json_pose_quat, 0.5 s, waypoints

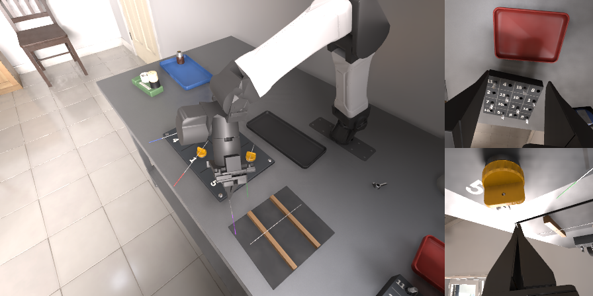R 481 -351 39, 30 54 -79, -90 44 -4, 0. L 259 49 139, 2 -4 -100, 4 100 -4, 75. Camera 646 -159 496, -40 -52 -75, -78 62 -1
{"right": {"position": [0.481, -0.351, 0.039], "rotation": [0.285, -0.507, 0.798, 0.156], "gripper": 0.000}, "left": {"position": [0.259, 0.049, 0.139], "rotation": [0.012, 0.022, 1.000, -0.018], "gripper": 0.075}}

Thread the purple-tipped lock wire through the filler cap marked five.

{"right": {"position": [0.476, -0.360, 0.041], "rotation": [0.284, -0.508, 0.798, 0.157]}, "left": {"position": [0.259, 0.048, 0.138], "rotation": [0.011, 0.016, 1.000, -0.018]}}
